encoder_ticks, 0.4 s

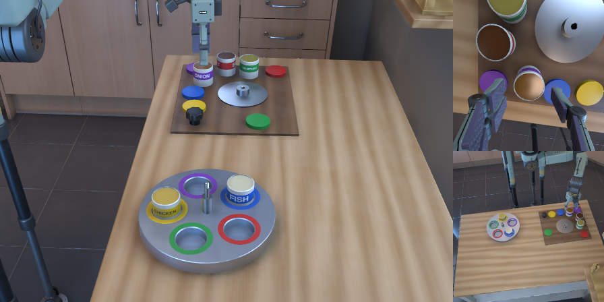R joints -80 95 78 115 -100 -99 -34, 629 160 93, 0 0 -100, -5 -100 0, 63. Torso joints 618. Camera 478 -1016 659, 15 79 -59, 98 -17 1
1142,3134,2933,3358,907,927,1660,63,618

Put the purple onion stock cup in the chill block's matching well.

1141,3118,2969,3370,937,954,1657,63,618
